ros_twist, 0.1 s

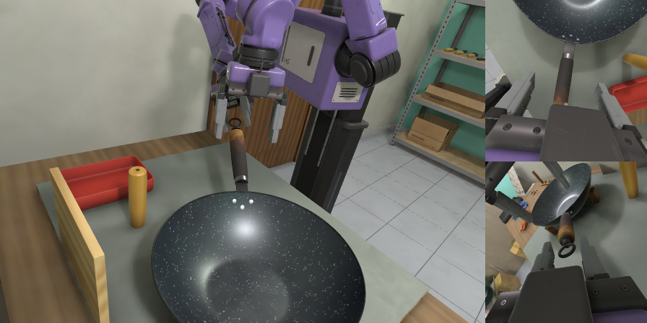R 453 267 176, 26 90 -34, 80 -40 -45, 42. L 485 383 209, 4 13 -99, 96 -28 0, 94. Base. Camera 758 858 463, -44 -75 -50, -90 41 16

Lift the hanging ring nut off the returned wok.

right_twist: {linear: {x: 0.000, y: 0.000, z: 0.000}, angular: {x: 0.48, y: 1.78, z: -0.67}}
right_gripper: {position: 0.042}
left_twist: {linear: {x: 0.000, y: 0.000, z: 0.000}, angular: {x: 0.00, y: 0.00, z: 0.00}}
left_gripper: {position: 0.094}
cmd_vel: {linear: {x: 0.000, y: 0.000}, angular: {z: 0.00}}
